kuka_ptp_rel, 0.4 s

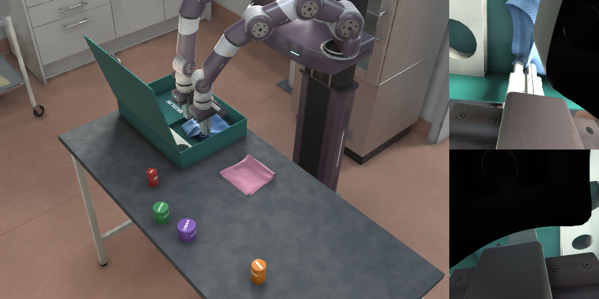R joints -3 69 2 98 -1 11 -86, 459 -171 79, 0 0 -100, 100 -1 0, 0. L joints -30 61 38 46 3 37 -63, 461 -53 78, -5 -1 -100, -100 0 5, 5. Torso joints 883. Base. Camera 1361 1156 1317, -47 -58 -66, -77 63 0

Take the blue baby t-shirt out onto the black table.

R: PTP_REL {A1 -0.07, A2 -1.06, A3 0.17, A4 1.11, A5 -0.01, A6 -0.23, A7 0.08}
R: GRIP(1.1)
L: PTP_REL {A1 -0.27, A2 -1.54, A3 0.58, A4 1.21, A5 -0.32, A6 -0.29, A7 0.53}
L: GRIP(7.0)
